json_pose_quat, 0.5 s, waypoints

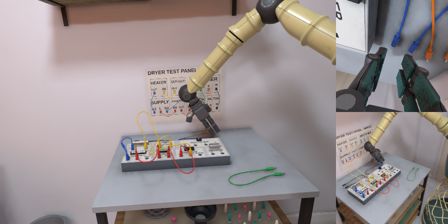R 725 -288 70, -39 -38 -84, 70 -72 0, 30. Camera 176 597 499, 66 -68 -30, -73 -68 -6
{"arm": {"position": [0.725, -0.288, 0.070], "rotation": [0.106, 0.888, 0.362, -0.262], "gripper": 0.030}}

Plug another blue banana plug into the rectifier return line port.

{"arm": {"position": [0.724, -0.284, 0.026], "rotation": [0.102, 0.894, 0.348, -0.265], "gripper": 0.024}}
